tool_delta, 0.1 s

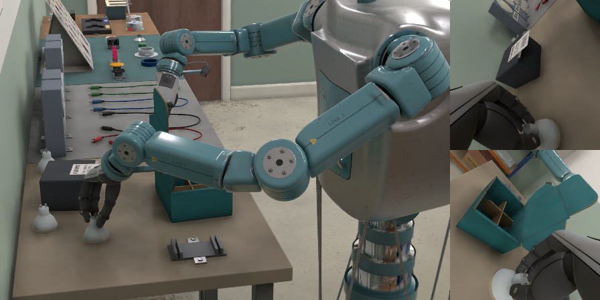R -156 611 1695, -22 98 -3, -10 -5 -99, 13, tips 15 32 124, 21 61 125, 4 60 125. L -259 677 1353, -20 98 -10, 65 5 -76, 14, tips 15 -32 124, 21 -61 125, 4 -61 125. Base. Camera 724, 0 36 93, 100 0 0

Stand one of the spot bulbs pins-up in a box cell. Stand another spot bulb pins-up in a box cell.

R538528480500500498487t501510497i500493498m500498498 L500500500500500500486t502488497i499510497m500502500 B500500500
